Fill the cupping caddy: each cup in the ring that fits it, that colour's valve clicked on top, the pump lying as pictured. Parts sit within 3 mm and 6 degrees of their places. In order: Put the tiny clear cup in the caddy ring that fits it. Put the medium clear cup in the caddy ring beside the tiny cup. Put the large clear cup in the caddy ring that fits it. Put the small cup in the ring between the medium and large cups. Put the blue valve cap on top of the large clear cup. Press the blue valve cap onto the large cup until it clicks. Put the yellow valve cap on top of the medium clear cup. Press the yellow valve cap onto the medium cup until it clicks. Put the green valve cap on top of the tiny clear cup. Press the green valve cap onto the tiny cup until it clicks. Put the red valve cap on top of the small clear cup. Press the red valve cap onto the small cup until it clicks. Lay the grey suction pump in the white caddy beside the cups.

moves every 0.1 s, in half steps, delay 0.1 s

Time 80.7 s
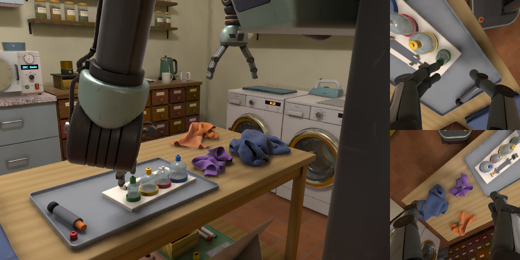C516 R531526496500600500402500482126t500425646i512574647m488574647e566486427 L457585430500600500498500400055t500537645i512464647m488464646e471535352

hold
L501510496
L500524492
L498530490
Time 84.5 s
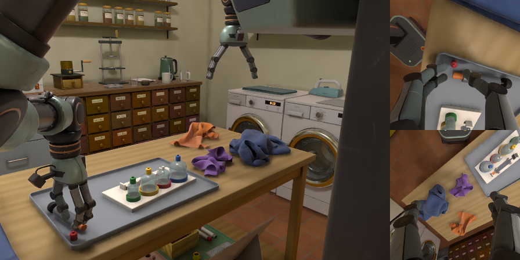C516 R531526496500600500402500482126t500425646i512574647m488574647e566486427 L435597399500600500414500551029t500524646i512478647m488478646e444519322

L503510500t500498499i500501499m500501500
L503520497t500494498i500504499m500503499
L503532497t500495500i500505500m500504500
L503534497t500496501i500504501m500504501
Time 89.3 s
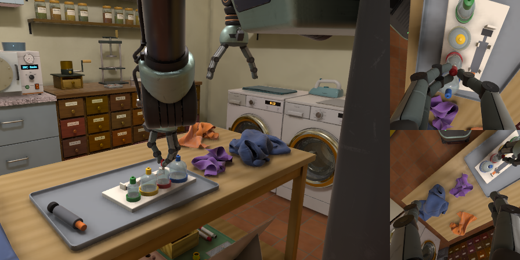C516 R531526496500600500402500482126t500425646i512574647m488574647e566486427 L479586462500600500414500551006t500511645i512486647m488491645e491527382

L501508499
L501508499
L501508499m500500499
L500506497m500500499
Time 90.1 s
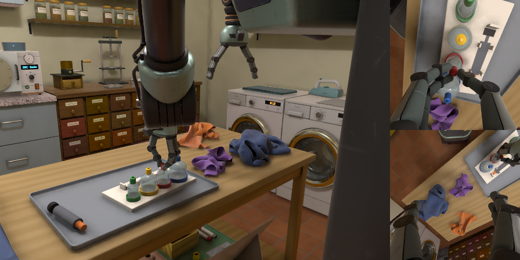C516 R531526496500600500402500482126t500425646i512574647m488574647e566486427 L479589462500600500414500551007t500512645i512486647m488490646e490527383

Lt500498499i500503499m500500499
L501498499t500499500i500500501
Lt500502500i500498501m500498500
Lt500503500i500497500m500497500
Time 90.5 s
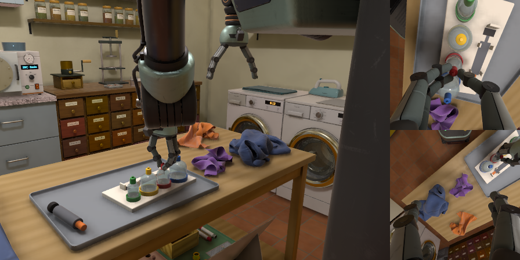C516 R531526496500600500402500482126t500425646i512574647m488574647e566486427 L479589462500600500414500551007t500512646i512485648m488490645e491527383

L503498497t500504500i500496500m500495501
L503496497t500508500i500493499m500491501
L501492499t500515500i500486499m500484501
L501486499t500520500i500482499m500479500
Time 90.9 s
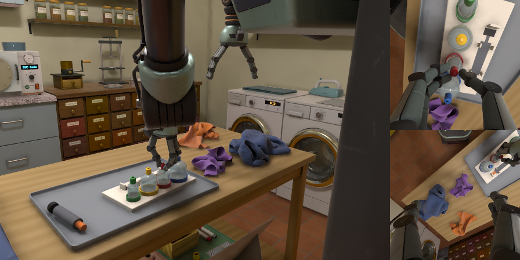C516 R531526496500600500402500482126t500425646i512574647m488574647e566486427 L479589461500600500414500551020t500519646i512480647m488483646e491528382

L496478504t500516500
L489470512
L478474521m500496500
L472484528
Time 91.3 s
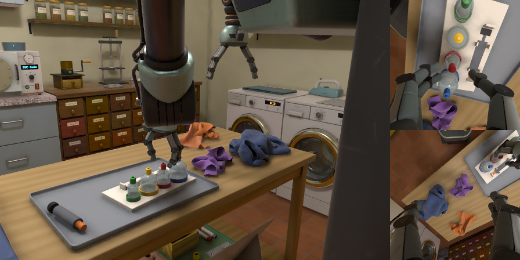C516 R531526496500600500402500482126t500425646i512574647m488574647e566486427 L477585463500600500414500551054t500536646i512464647m488465646e489526385

L474492525
L488496513
hold
hold
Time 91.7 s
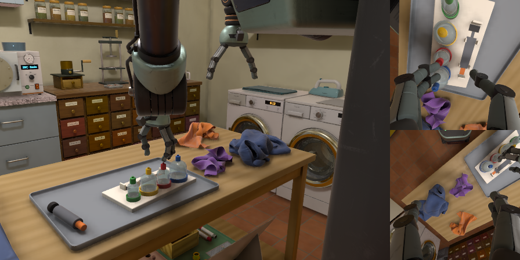C516 R531526496500600500402500482126t500425646i512574647m488574647e566486427 L473584468500600500414500551055t500537646i512464647m488464647e486523389

hold
hold
L501512496
L501524496
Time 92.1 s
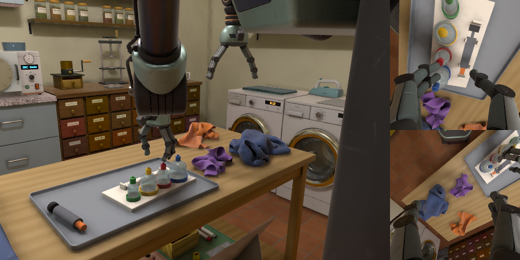C516 R531526496500600500402500482126t500425646i512574647m488574647e566486427 L473584468500600500414500551056t500537646i512464647m488464647e486523389

L501532493
L500540492
L498540493
Li500499505
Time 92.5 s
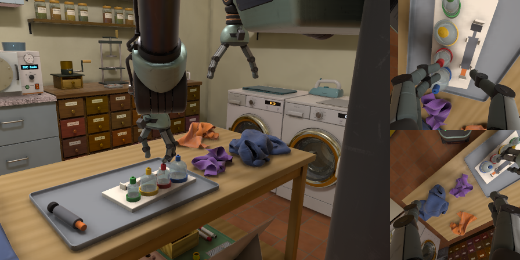C516 R531525495500600500402500482126t500425646i512574647m488574647e566486427 L474586467501600500414501552055t500537646i512466642m488464647e485522390

Li500497506
Li500497507
L495530493t500496500i500502506m500504500
L498510496t500495499i500502504m500503500
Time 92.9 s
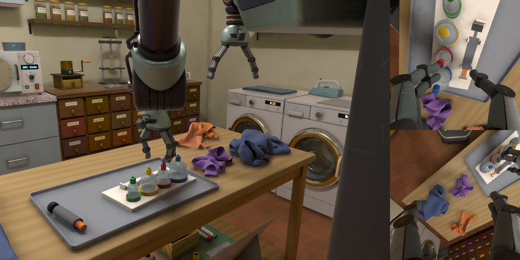C516 R531526495500600500402500482126t500425646i512574647m488574647e566486427 L474586467502600499414503552055t500537646i512464643m488464647e485522391

L499488499t500484496i500511501m500512498
L494478495t500473492i500521497m500521495
L488470484506496505500t500474491i500522495m500521494
L471474457505480507500t500511503i500495502m500493502
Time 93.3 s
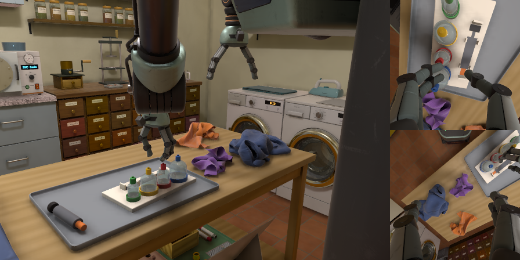C516 R531526497500600500402500482126t500425646i512574647m488574647e566486427 L472583468501600499414501551020t500516641i512478644m488480644e485524388

L453480436505460507500
L438490425503446508500
L431496421502440510500
L433500423501438511500
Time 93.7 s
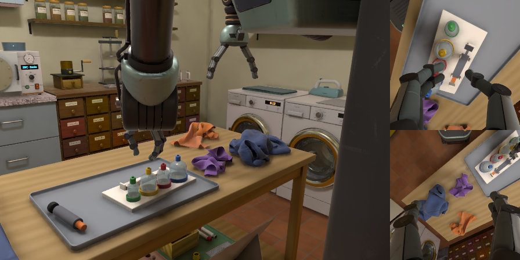C516 R531526496500600500402500482126t500425646i512574647m488574647e566487427 L464580457496600501404496529042t500530645i512471647m488471647e481529378

L431500421501436511500
L431498421499436510500
L431500418498436511500
L431504421496436510500
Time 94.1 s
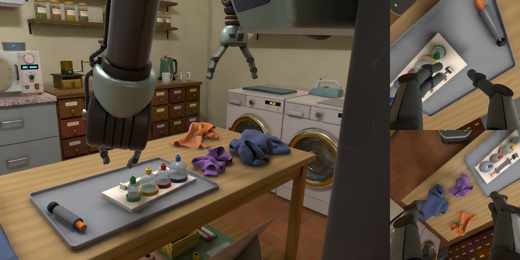C516 R531526496500600500402500482126t500425646i512574647m488574647e566486427 L447580439488599498403488480046t500532645i512469647m488469647e468532361

L431508421496434510500
L430516423495434509500
L437526427495438509500
L448538439493448507500
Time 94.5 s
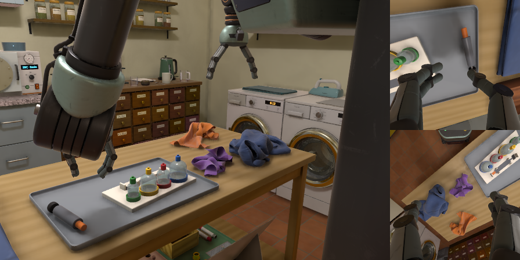C516 R531526496500600500402500482126t500425646i512574647m488574647e566486427 L432583423484598488423480440046t500532645i512469647m488469647e456529351

L462546455495460506500
L480544474497478503500
L494536489499492501500
L501522496
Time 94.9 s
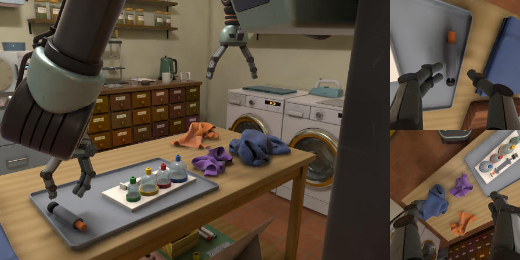C516 R531526496500600500402500482126t500425646i512574647m488574647e566486427 L425592415485597481440476424046t500532645i512469647m488469647e454528350

L501510499
hold
hold
hold
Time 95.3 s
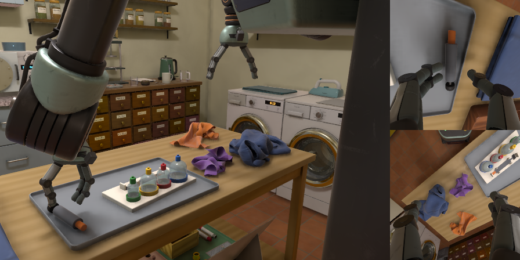C516 R531526496500600500402500482126t500425646i512574647m488574647e566486427 L425594415485597481440476424046t500532645i512469647m488469647e455529350

hold
L504500498t500496500i500505500m500505500
L504506498t500495500i500506500
L503516500m500505500
L503530500t500495500i500506500m500505500
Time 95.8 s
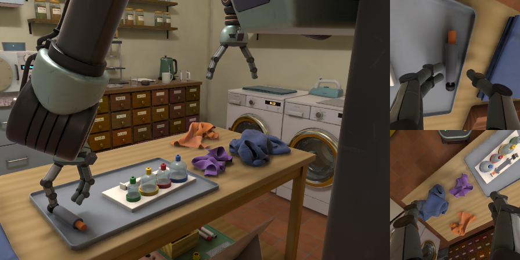C516 R531526496500600500402500482126t500425646i512574647m488574647e566486427 L425595415485597481440476424041t500530645i512472647m488472647e455529350

L503538500t500495500i500506500m500505500
L503536500t500495500i500506500m500505500
L503526500t500495500i500506500m500505500
L503514497t500495500i500506500m500505500
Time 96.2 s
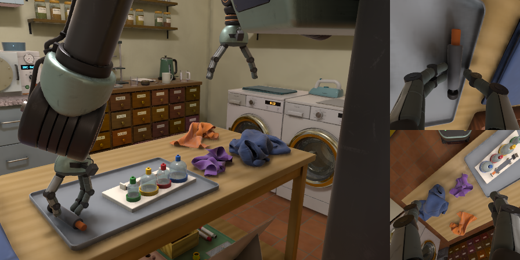C516 R531526496500600500402500482126t500425646i512574647m488574647e566486427 L425603416485597481440476424027t500523645i512480647m488478647e458530353

Lt500498500i500506500m500505500
Lt500501500i500501500m500505500
Lt500495499i500505498m500503499
L501500496500502500500t500486496i500511496m500509497
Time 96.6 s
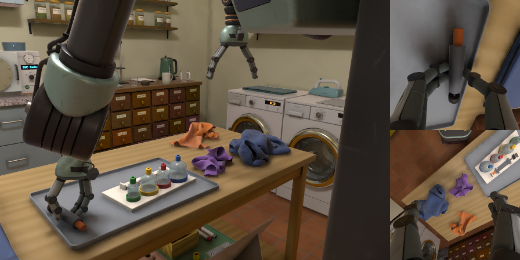C516 R531526496500600500402500482126t500425646i512574647m488574647e566486427 L425604416485597481440476424024t500523646i512482648m488481647e458530353

Lt500478492i500516494m500514494
Lt500477490i500518493m500516493
L501500499t500477490
Lm500516494
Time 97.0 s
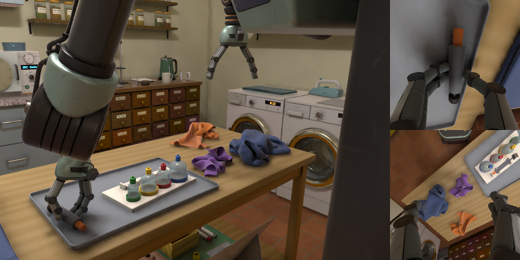C516 R531526496500600500402500482126t500425646i512574647m488574647e566486427 L425604416485597481439476424021t500521645i512482647m488483646e458530352

hold
L501496499
L503484497
L503466500
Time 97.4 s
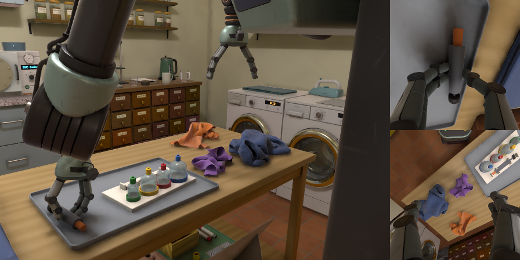C516 R531526496500600500402500482126t500425646i512574647m488574647e566486427 L425604416485597481439476424021t500521645i512482647m488482646e458530352

L507438507501494499500
L517420520503486500500
L532422542504464498500
L546436566506440497500
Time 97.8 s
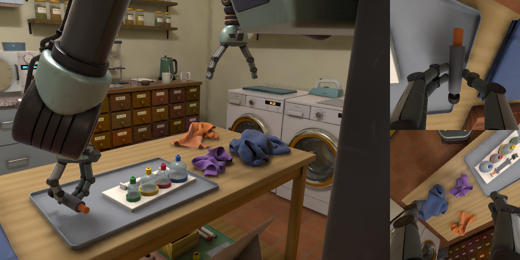C516 R530526496500600500402500482126t500425646i512574647m488574647e566486427 L427592418487597482445477420021t500521645i512482647m488482646e456529351

L556456578507428495500
L561472585508426497500
L562484583508426500500
L562490583510424501500
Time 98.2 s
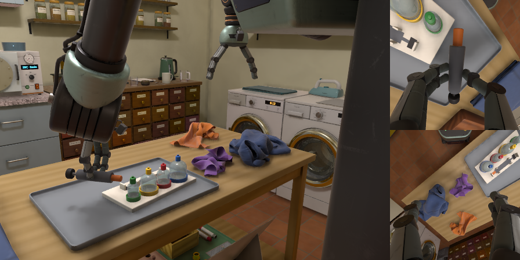C516 R531526496500600500402500482126t500425646i512574647m488574647e566486427 L440584437499599483497483401021t500521645i512482647m488482646e462527370

L564494585510424501500
L564500585509424502500
L562506583509424505500
L561514582509426505500
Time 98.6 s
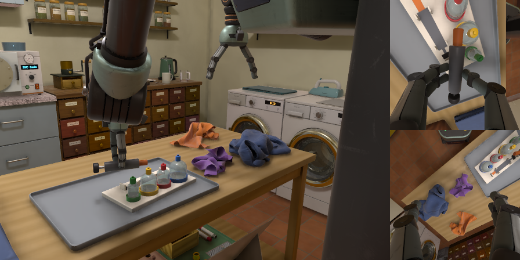C516 R531526496500600500402500482126t500425646i512574647m488574647e566486427 L453585455505599490548489413021t500521645i512482647m488482646e471524383

L553526573509436505500
L542534555506452505500
L526538531503472503500
L513534515
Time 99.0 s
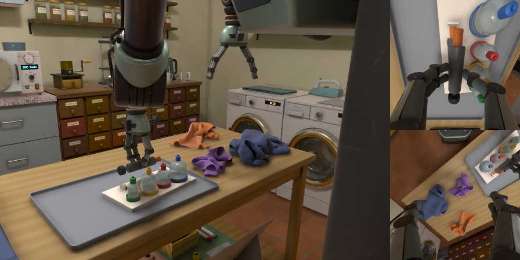C516 R531526496500600500402500482126t500425646i512574647m488574647e566486427 L462592467504600495576494435021t500521645i512482647m488482646e477519393

L504522501
L501508499
L500500497
hold
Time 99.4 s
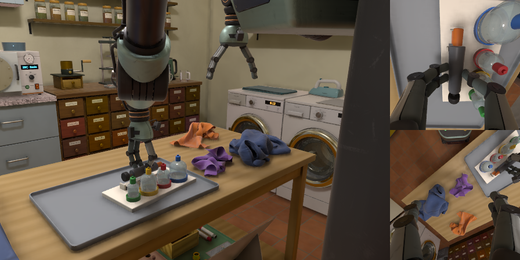C516 R531526496500600500402500482126t500425646i512574647m488574647e566486427 L462595468505600496577494436021t500521645i512482647m488482646e477518394

hold
hold
hold
hold
L501496496
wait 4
L501498496501498501500
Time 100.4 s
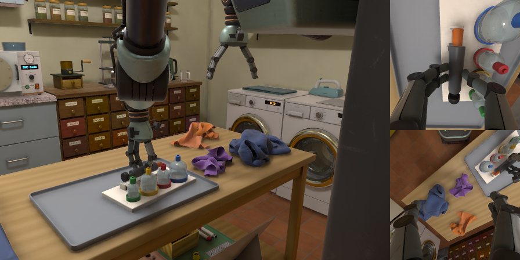C516 R531526496500600500402500482126t500425646i512574647m488574647e566486427 L462595468505600496577494436021t500521645i512482647m488482646e477518394

L501502496
L501504496
L501506499
L501506499
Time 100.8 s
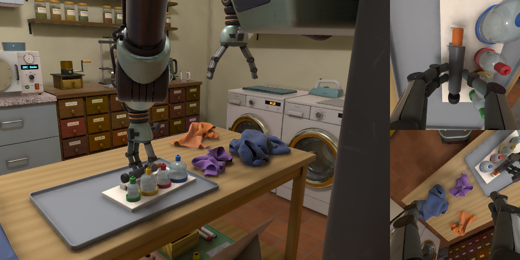C516 R531526496500600500402500482126t500425646i512574647m488574647e566486427 L462597468504600497577495437021t500521645i512482647m488482646e477518394

L503506497
L503506497
L503508497
L503508497
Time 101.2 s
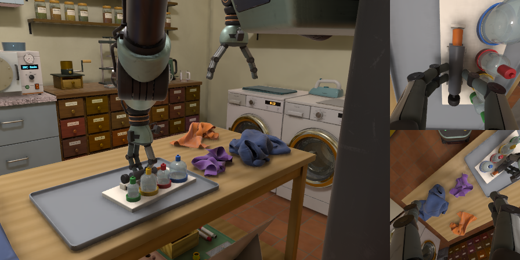C516 R531526496500600500402500482126t500425646i512574647m488574647e566486427 L462599468504600496577495437021t500521645i512483647m488482646e477517395

L503508497
L501508496
L501496496
hold
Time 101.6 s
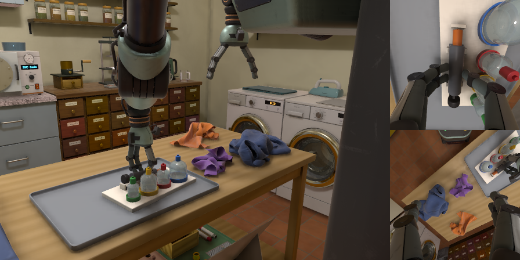C516 R531526496500600500402500482126t500425646i512574647m488574647e566486427 L462599468504600497577495437021t500521645i512483647m488482646e477517396

hold
hold
hold
hold
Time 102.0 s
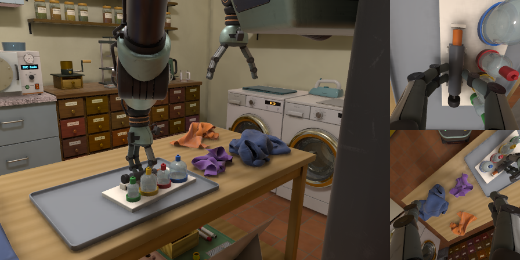C516 R531526496500600500402500482126t500425646i512574647m488574647e566486427 L462599468504600496577495437021t500520645i512483647m488482646e477517395

L501498496501500499500
L501498496505500494500
L501498496512500490500
L501498496516500488500
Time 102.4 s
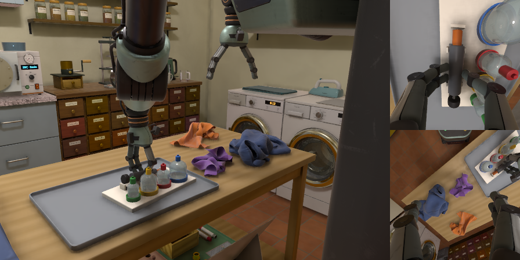C516 R531526496500600500402500482126t500425646i512574647m488574647e566486427 L462599468508600500577494437021t500520645i512483647m488482646e476519393

L501498496516500488500
L501502499511500491500
L501508499
hold
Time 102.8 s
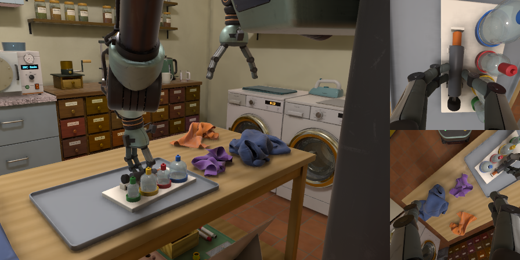C516 R531526496500600500402500482126t500425646i512574647m488574647e566486427 L462599468513599507577494436020t500520645i512483647m488482646e474522388

L503496497
Lt500479491m500517493
hold
hold
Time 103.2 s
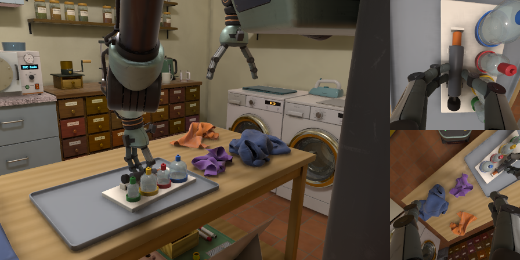C516 R531526496500600500402500482126t500425646i512574647m488574647e566486427 L462599468514599507577494436020t500520645i512484647m488482646e474522388

L503498497
hold
L503498497501500499500
L503500497507500495500
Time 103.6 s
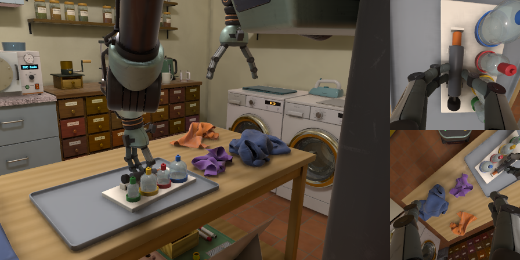C516 R531526496500600500402500482126t500425646i512574647m488574647e566486427 L462599468514599508577494436020t500520645i512484647m488482646e474522388

L501500496510500492500
L500498494511500491500
L501498496510500492500
L501502496
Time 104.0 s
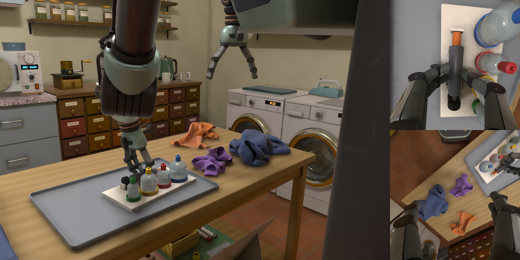C516 R531526496500600500402500482126t500425646i512574647m488574647e566486427 L462599467519597514576494436019t500519645i512484646m488482646e472524384

L501504499
L501504499
L503504497
hold
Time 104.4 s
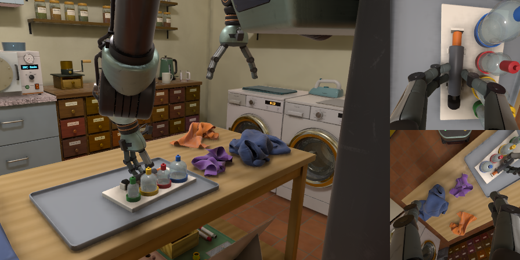C516 R531526496500600500402500482126t500425646i512574647m488574647e566486427 L462600467520597515576494436019t500520645i512485646m488482646e472524384

L503502497500500500500
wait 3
L504502498
hold
L504504498
Lt500480492i500515495m500518493
hold
hold
Lt500489496i500508497m500510496
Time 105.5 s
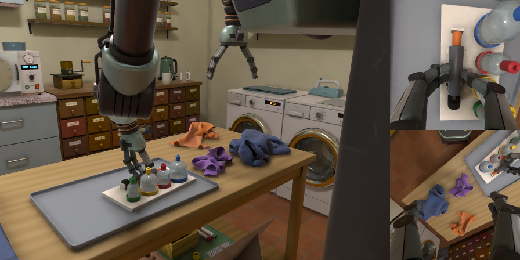C516 R531526496500600500402500482126t500425646i512574647m488574647e566486427 L462600468520597515576494436020t500520645i512484646m488482646e472524384

L504502498t500499500i500501500m500501500
Lt500501500i500499500m500499500
Lt500502500i500497500m500497500
L504500498t500503500i500496500m500496500
L503494497t500507500i500490500m500492500
L503484497t500509500i500488500m500491500
L500472497t500506500i500491500m500493500
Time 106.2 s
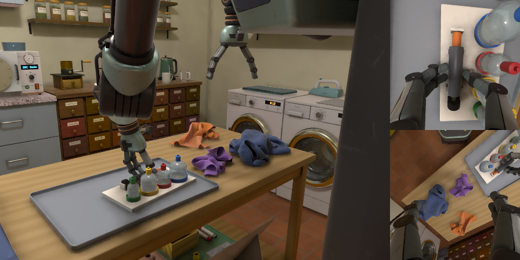C516 R531526496500600500402500482126t500425646i512574647m488574647e566486427 L462600468520597515576494436032t500526645i512477646m488476647e472524384

L501454499499500501500t500502500i500496500
L501428499497500503500m500499500
L504408498492500512500
L506400500484500521500
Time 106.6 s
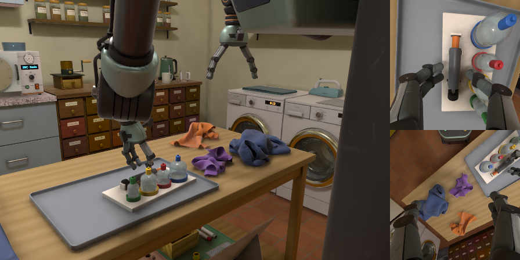C516 R531526496500600500402500482126t500425646i512574647m488574647e566486427 L462591468519597514576494436042t500530645i512471647m488471647e472525383

L507406501480500525500
L506420503481500524500
L504440501487502518500
L503464500
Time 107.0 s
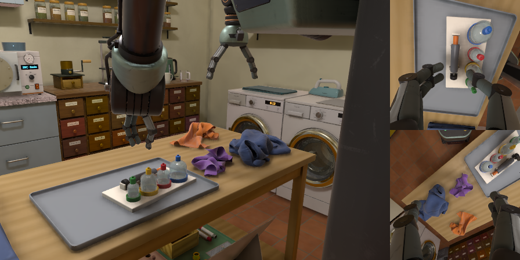C516 R531526496500600500402500482126t500425646i512574647m488574647e566486427 L462571468502600502577500436042t500530645i512471647m488471647e478522389

L501486496
hold
hold
hold
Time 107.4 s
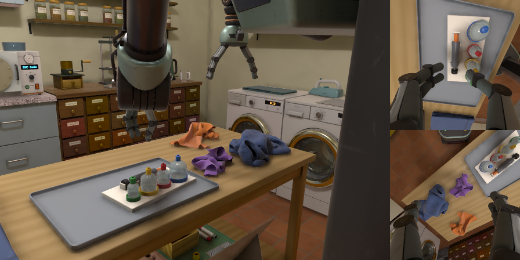C516 R531526496500600500402500482126t500425646i512574647m488574647e566486427 L462569468500600500576500435042t500530645i512471647m488471647e478522390

hold
hold
hold
hold
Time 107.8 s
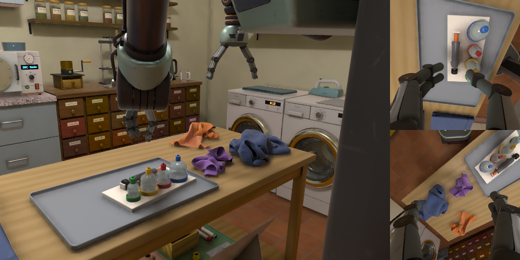C516 R531526496500600500402500482126t500425646i512574647m488574647e566486427 L462569468500600500576500435042t500530645i512471647m488471647e478521390

hold
hold
hold
hold
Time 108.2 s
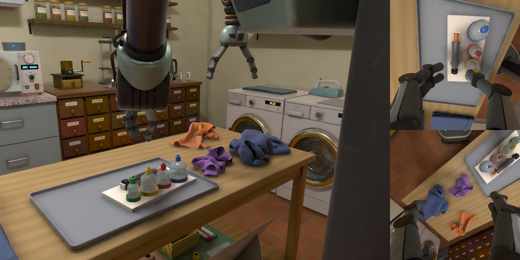C516 R531526496500600500402500482126t500425646i512574647m488574647e566486427 L462569468500600500576500435042t500530645i512471647m488471647e478521390

hold
hold
hold
hold
